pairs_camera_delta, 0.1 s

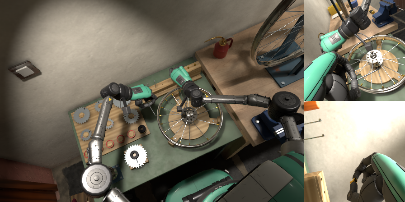R 135 -146 1121, 21 -45 87, -82 -56 -9, 0, tips 18 35 106, 19 55 107, 7 45 64, -10 42 58, -22 41 52. L -10 18 1015, 27 51 82, -86 51 -4, 0, tips 18 -39 106, 20 -52 108, 6 -44 64, -10 -42 58, -22 -41 52. Base. Camera 1181, -11 -39 -91

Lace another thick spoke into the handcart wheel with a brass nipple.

R: position x=-8 y=+19 z=-23 rotation rx=+9.1 ry=+1.9 rz=-11.8 grip=+1 thumb thumb_x=+1 thumb_y=+3 thumb_z=-2 index index_x=+1 index_y=-4 index_z=-2 middle middle_x=+0 middle_y=+0 middle_z=+0 ring ring_x=+0 ring_y=-1 ring_z=+1 little little_x=+0 little_y=-1 little_z=+0 | L: position x=-1 y=+1 z=+2 rotation rx=-0.7 ry=-0.9 rz=-0.1 thumb thumb_x=+1 thumb_y=-3 thumb_z=-1 index index_x=+0 index_y=+3 index_z=-2 middle middle_x=+0 middle_y=+0 middle_z=+0 ring ring_x=+0 ring_y=+0 ring_z=+0 little little_x=+0 little_y=+0 little_z=+0
